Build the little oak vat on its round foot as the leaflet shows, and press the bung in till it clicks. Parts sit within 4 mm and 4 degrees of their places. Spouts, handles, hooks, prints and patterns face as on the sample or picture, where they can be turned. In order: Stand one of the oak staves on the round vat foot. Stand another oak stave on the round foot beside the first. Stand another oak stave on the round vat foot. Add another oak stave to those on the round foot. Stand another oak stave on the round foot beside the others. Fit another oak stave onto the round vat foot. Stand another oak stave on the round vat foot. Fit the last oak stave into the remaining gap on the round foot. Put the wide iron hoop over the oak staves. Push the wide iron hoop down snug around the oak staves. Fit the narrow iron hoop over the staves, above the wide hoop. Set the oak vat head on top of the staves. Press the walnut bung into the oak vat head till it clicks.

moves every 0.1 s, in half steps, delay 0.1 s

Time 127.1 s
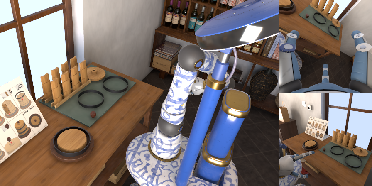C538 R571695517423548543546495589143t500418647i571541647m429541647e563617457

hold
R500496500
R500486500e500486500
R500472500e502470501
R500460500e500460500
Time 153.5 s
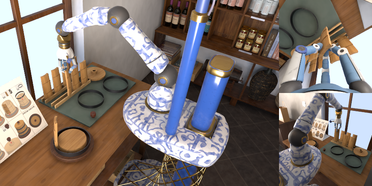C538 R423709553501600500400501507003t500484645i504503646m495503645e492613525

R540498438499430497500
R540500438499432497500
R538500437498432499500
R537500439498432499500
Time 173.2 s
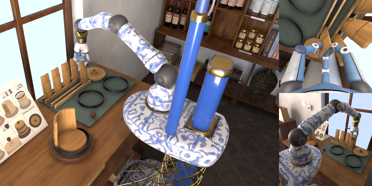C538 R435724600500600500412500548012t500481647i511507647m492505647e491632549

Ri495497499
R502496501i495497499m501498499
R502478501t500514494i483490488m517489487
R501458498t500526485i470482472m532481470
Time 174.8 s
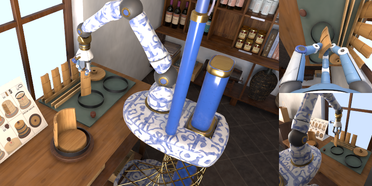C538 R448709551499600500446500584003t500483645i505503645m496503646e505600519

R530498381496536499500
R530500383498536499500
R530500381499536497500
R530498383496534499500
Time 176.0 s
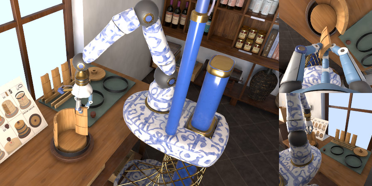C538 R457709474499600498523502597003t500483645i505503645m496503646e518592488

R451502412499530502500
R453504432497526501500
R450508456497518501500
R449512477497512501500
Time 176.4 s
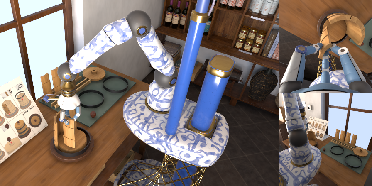C538 R447710456499600498543502590003t500483645i505503645m496503646e512598476

R465508491
R484504498499502502500
hold
hold
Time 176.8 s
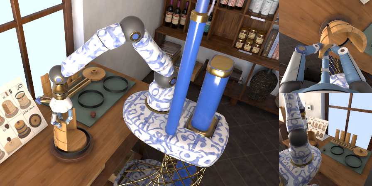C538 R440712454498600498547503588003t500483645i505503645m496503646e506603473

hold
R489508507499500497500
R481516512
R483524511499500497500
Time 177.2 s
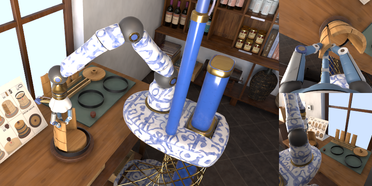C538 R439713455499600497547503588003t500483645i505503645m496503646e505604473

R494528506
R499528502
R500526500
R499522502
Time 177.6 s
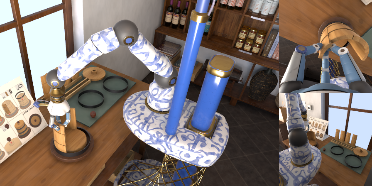C538 R437718456500600497547503588003t500483645i505503645m496503646e501607473

R499516502
R500510500
hold
hold
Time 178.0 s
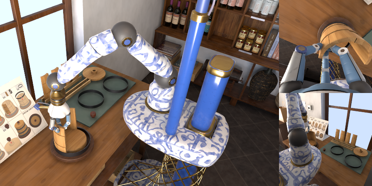C538 R437722456500600497547503588003t500483645i505503645m496503646e500609472

hold
Rt500518491i478488483m523486482
R500500500t500499500i499500500m501500500
Ri501500500m499500500
R500500500t500499500i501500500m499501500
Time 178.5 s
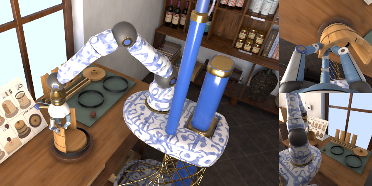C538 R437722456500600497547503588006t500481646i506504646m495503647e500609472

R500498500t500499499i501500499m499501499
Rt500498499i501501499m499501499
R500496500t500491500i511506500m490505499
R500492500t500483501i516509501m482510500
R501478503t500487501i516509501
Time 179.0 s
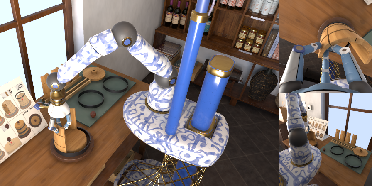C538 R437722456500600497547503588013t500478645i509506646m492505646e500608472

R501462503t500494501
R499448504t500501500m494503500
R496444511503496499500t500504500
R485458531503486499500t500504500
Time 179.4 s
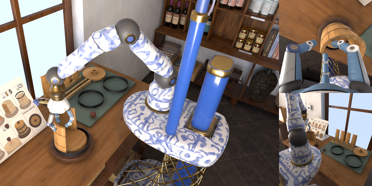C538 R437716456500600497547503588044t500465647i524514647m476514647e503605474

R473480550504476501500t500504500
R461494573506466502500
R453500589506458502500
R447504598506454502500
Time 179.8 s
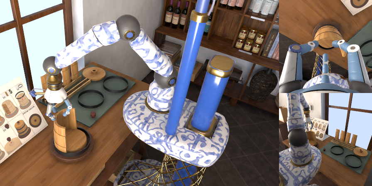C538 R433708464500600499535501594043t500470647i525515647m474515647e501604478

R447504598505454504500
R449502599506452506500
R449504599504452506500
R449504600504452506500
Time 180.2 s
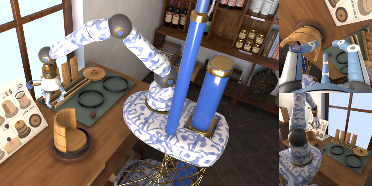C538 R421709486497600502501498600043t500471646i525515647m474515647e494608488

R450504601504454506500
R454502602504452508500
R454502602504452508500
R455504605504452508500
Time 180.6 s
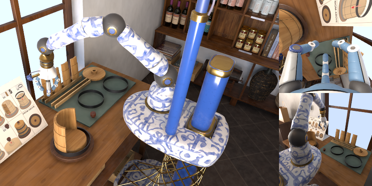C538 R409710510492600502462494592043t500471646i525515647m474515647e488613501

R455504605502452507500
R458504604502452507500
R457504606501452509500
R459506602499454508500
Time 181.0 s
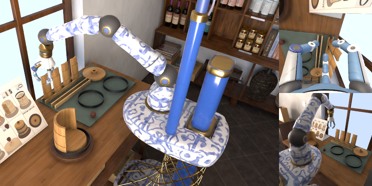C538 R400710530487599500435491576043t500471646i525515647m474515647e482622516

R463508591500460506500
R471516568501474504500
R478522547501486504500
R489518526501494503500
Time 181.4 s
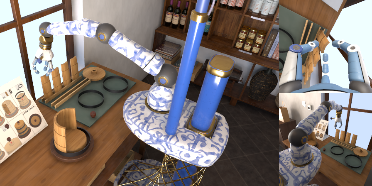C538 R391713552483598494414488550043t500471646i525515647m474515647e477638530

R494510511
hold
hold
hold
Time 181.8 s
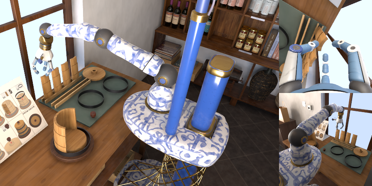C538 R389715555482598494413487548043t500471646i525515647m474515647e476644532

R500506500t500505500i496497500m504498500
R500516500499502502500
R500526500i496497500m504498500
R500528500t500505500i495498500m504497500
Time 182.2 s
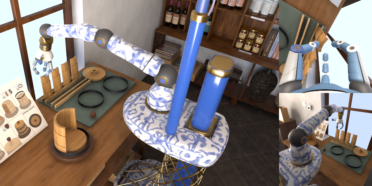C538 R389717555482598494414487549037t500474646i523513647m477514647e476644532

R500528500t500505500i495498500m504497500
R503524499i495498500m504497500
R503516499t500505500i495497500m505498500
R503506499t500505500i495497500m505498500
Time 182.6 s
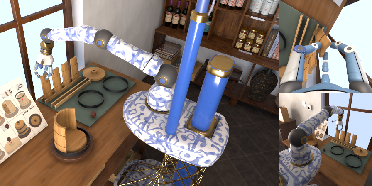C538 R389723555482598494414487549028t500479646i518511647m480511647e476646532

R503502499i495497500m505498500
Rt500499500i495497500m505497500
Ri495496500m505496500
Ri495496499m505496499
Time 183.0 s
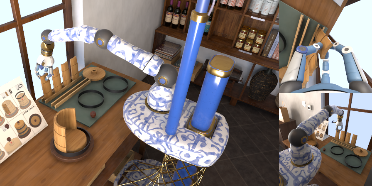C538 R389724555481598494414487549018t500482647i513509647m486509647e476645532

Ri494496499m505496499
Ri494496499m505497499
Rm504497500
Ri496497500m504497500
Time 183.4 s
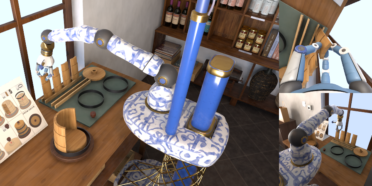C538 R389724555481598494414487549011t500480647i507505647m491506647e476645532

R500496500m504497500
R500480500t500508497i490494494m509494494
R501458498t500522488i474485478m525486479
R506440496t500533479i463479460m536480462
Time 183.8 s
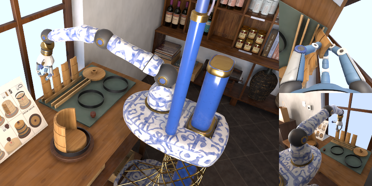C538 R389723555481598494414487549008t500480647i506503648m493504648e476644532

R512432491500502500500t500535476i462478456m537479459
R532450476499506497500
R552472457499512497500
R573488439499516497500
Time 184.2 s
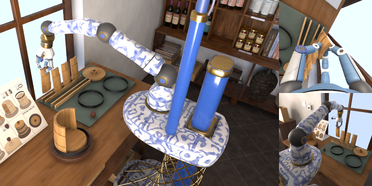C538 R392711552482598494415487551003t500482646i504502646m495502645e480634530

R587496430498516495500
R596498424498518495500
R593500425498518495500
R594500424496518494500
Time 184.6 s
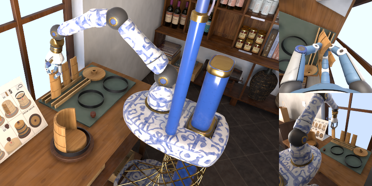C538 R407709540483598496420489560003t500482646i504502646m495502645e492612521

R594500424496518494500
R594500424496518494500
R594500424496518494500
R594500424495518496500
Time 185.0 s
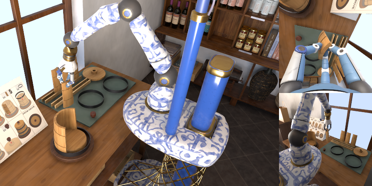C538 R431709522484599496430492571003t500482646i504502646m495502645e505599512

R592500423495518496500
R592500423496518494500
R591500420496518494500
R583500413495520496500
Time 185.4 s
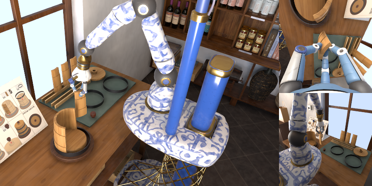C538 R448709507485599496440494579003t500482646i504502646m495502645e519591504

R571500405495520496500
R538500395496520494500
R506500385495520496500
R481500382495520496500
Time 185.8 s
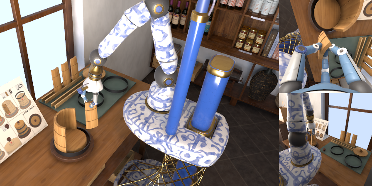C538 R466709485487599495454498589003t500482646i504502646m495502645e528587498

R469498391494518498500
R467500409494514498500
R468504431496512499500
R461510456496510499500
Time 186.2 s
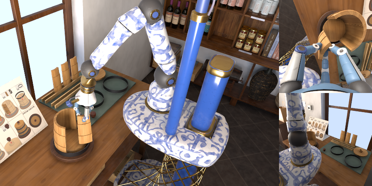C538 R461709462488599495466501594003t500482646i504502646m495502645e521590489

R458512474497506501500
R468508488
R487502495
R496500499
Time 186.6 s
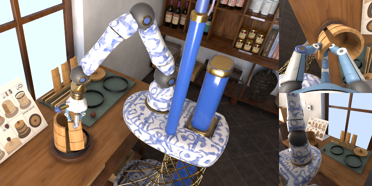C538 R453712455488599494470502596003t500482646i504502646m495502645e515594485

hold
hold
hold
R492510504501500504500
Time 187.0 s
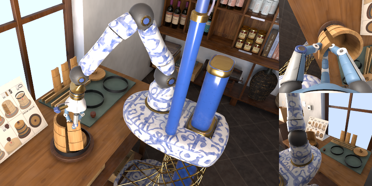C538 R452712455488599494470502595003t500482646i504502646m495502645e514595485

R483522505502500507500
R486528503
R493530502
R497526501499500502500
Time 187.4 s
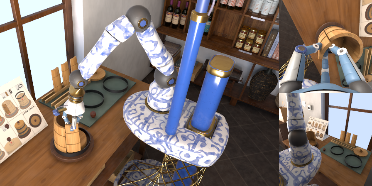C538 R450717455485599495470501596003t500482646i504502646m495502645e512596483

R500524500
R500520500
R500518500
R500510500
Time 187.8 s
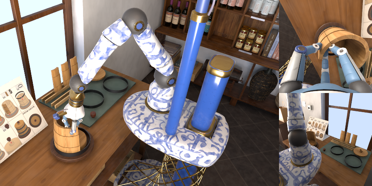C538 R449722455484599494470501596003t500482646i504502646m495502645e508599482

R502504501i463479458
hold
hold
Rt500518490i478487482m521488483
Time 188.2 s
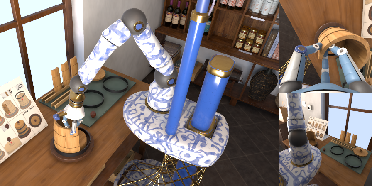C538 R450722455484599494470501596003t500483646i504502646m495502645e508599481

R500502500t500499500i499500500m501500500
Ri501500500m499500500
R500500500t500499500i501501500m499501500
Rt500499499i501500499m499500499
R502498501t500498499i501501499m499501499
R502496501t500491500i510506500m489506500
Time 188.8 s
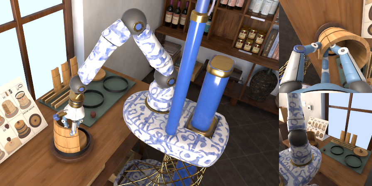C538 R449722455484599494470501596009t500479646i506504647m492504646e508599481

R500492500t500483500i518510500m484510501
R500478500t500487501i517510500m484510501
R499460502t500495501
R498444506t500502500i506503500
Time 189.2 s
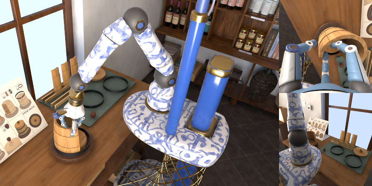C538 R450719455484599494470501595042t500464646i522512646m478512646e509598482

R495440515500498500500t500505500
R485458535502494501500t500505500
R475480557503488499500
R466494581503484499500
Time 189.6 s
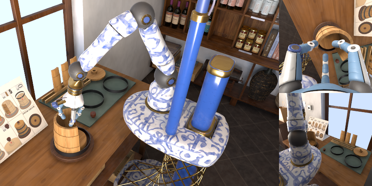C538 R447709461484599494467500594043t500469646i525514646m475514646e515594487

R457500599504482501500
R455504607504480501500
R457504608504480499500
R454504609504480501500
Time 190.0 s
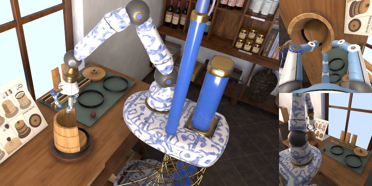C538 R438709482485599494454498589043t500471647i525514646m475514646e510595495

R454504609504480501500
R456504609504480501500
R456504609506480502500
R454502609506478502500
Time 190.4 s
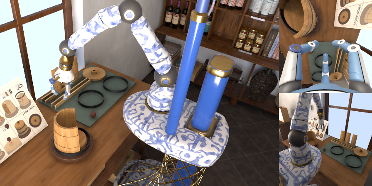C538 R429710502486599494443497582043t500471647i525514646m475514646e504599506

R454502609504478501500
R454504609503480503500
R457504608503480503500
R457504608503480503500
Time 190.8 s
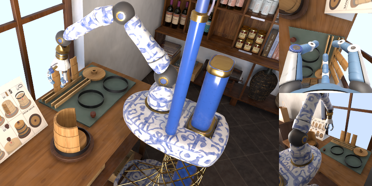C538 R418710529485599494429494570043t500471647i525514646m475514646e497606518

R454504609503480503500
R454504609503480503500
R455502607505480504500
R456504603505482504500
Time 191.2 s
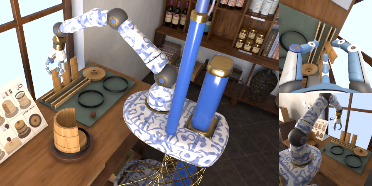C538 R409711550485599493420492560043t500471647i525514646m475514646e490618531

R459506596503484503500
R466516575503488503500
R477522551503492503500
R486518527
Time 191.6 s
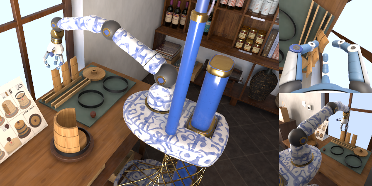C538 R400713570484598493414490549043t500471647i525514646m475514646e483637541

R495508509
R497502501
hold
R500500500
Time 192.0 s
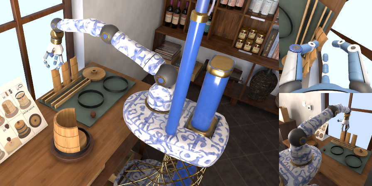C538 R399716573483598493413489548043t500471647i525514646m475514646e482643542

hold
hold
R500506500498502499500t500505500i496498500m504498500
R501514498498504499500
